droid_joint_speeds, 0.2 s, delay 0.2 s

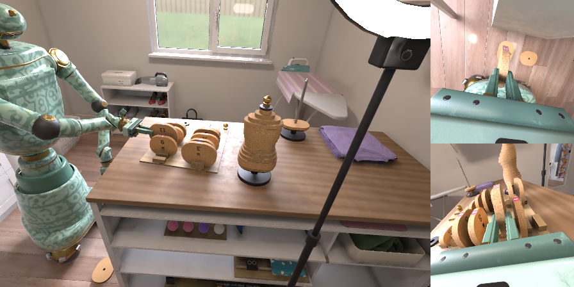R joints 77 1 -101 72 10 -92 -46, 673 25 907, 99 -5 -9, -5 -100 0, 15. L joints 39 18 -100 61 37 -40 -88, 340 106 457, 17 -15 -97, 0 -99 15, 15. Torso joints 271. Base. Camera 1070 -871 1443, -8 84 -53, 99 12 5

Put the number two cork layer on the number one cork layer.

[0.10, 0.39, 0.25, 0.94, 0.72, -0.12, -0.26, 1.00, 0.00, -0.01, -0.01, -0.02, 0.01, 0.02, -0.02, 1.00, 0.002, 0.000, 0.000, 0.00]
